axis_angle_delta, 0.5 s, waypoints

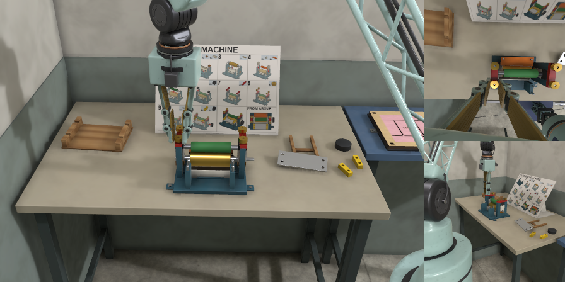R 576 -520 977, 0 0 -100, -99 12 0, 23. Base. Camera 468 509 1627, 1 -84 -55, -100 -2 1

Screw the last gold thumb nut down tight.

position: -0.1 0.0 0.1; rotation: 0.00 0.00 -1.00 8.0; gripper: 3.4
base: 0.0 0.0 0.0
